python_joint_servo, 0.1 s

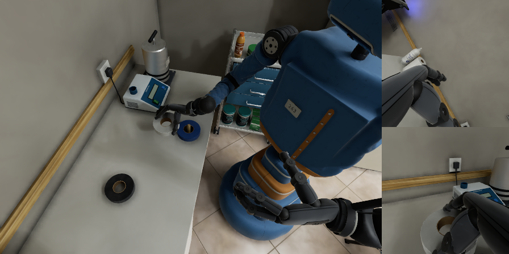R joints 8 31 -17 121 -21 -90 113, 503 -373 124, 64 1 -77, 15 -98 11, 96, tips 17 -14 121, 28 96 126, 6 114 123, -18 111 119. L joints 49 46 -23 122 -105 43 -82, 507 112 487, 1 -100 2, -99 -1 14, 96, tips 17 13 122, 29 -106 124, 6 -107 125, -18 -107 121. Torso joints 374. Camera 734 187 881, -33 -51 -79, -84 54 1
right.servo_j([0.141, 0.533, -0.289, 2.114, -0.365, -1.569, 1.966])
right.gripper.move(0.096)
right.move_thumb(0.017, -0.014, 0.121)
right.move_index(0.028, 0.096, 0.126)
right.move_middle(0.006, 0.114, 0.123)
right.move_ring(-0.018, 0.111, 0.119)
left.servo_j([0.857, 0.800, -0.409, 2.134, -1.831, 0.757, -1.438])
left.gripper.move(0.096)
left.move_thumb(0.017, 0.013, 0.122)
left.move_index(0.029, -0.106, 0.124)
left.move_middle(0.006, -0.107, 0.125)
left.move_ring(-0.018, -0.107, 0.121)
torso.move(0.374)

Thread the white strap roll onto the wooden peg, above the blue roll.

right.servo_j([0.117, 0.534, -0.286, 2.136, -0.382, -1.583, 1.978])
right.gripper.move(0.088)
right.move_thumb(0.015, -0.003, 0.123)
right.move_index(0.030, 0.099, 0.125)
right.move_middle(0.006, 0.099, 0.125)
right.move_ring(-0.018, 0.103, 0.121)
left.servo_j([0.858, 0.799, -0.410, 2.134, -1.832, 0.758, -1.438])
